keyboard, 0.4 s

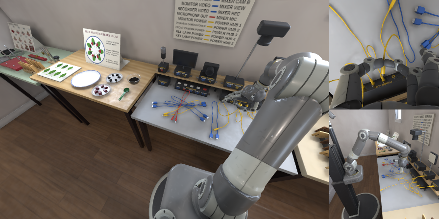R 489 586 474, -15 99 -3, -72 -9 69, 0, tips 0 -12 158, 30 101 173, 0 8 161, -30 104 172. Base. Head 16 52. Camera 701, 0 79 62, 100 0 0

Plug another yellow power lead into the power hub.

> d16 f14 w61 k1 q18 j1 thumb 0 1 -1 index 0 -2 1 middle 0 -3 -3 ring 0 -5 2
